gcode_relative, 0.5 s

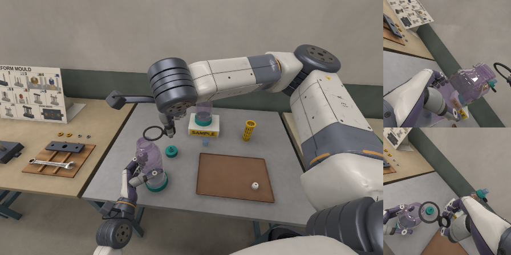R 460 -119 299, 0 0 -100, 97 -25 0, 25, tips 15 28 124, 24 67 126, 6 68 125, -10 43 55, -22 42 51. L 486 -40 137, 34 -94 3, -94 -34 -1, 77, tips 15 3 126, 22 -90 127, 5 -89 126, -12 -89 122, -28 -91 109. Base. Head -25 44. Camera 124 -34 633, 65 -30 -69, -42 -91 0

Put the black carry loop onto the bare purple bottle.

T1 G91 G1 X2.9 Y25.9 Z-15.6 A0.0 B0.0 C0.0 S9.9
T2 G91 G1 X0.0 Y0.0 Z0.0 A0.0 B0.0 C0.0 S62.2
T2 M100 (thumb) 1.5 0.7 0.1
T2 M100 (index) -1.3 -0.1 0.9
T2 M100 (ring) 1.0 -0.3 0.1
T2 M100 (little) -0.1 1.0 -0.3
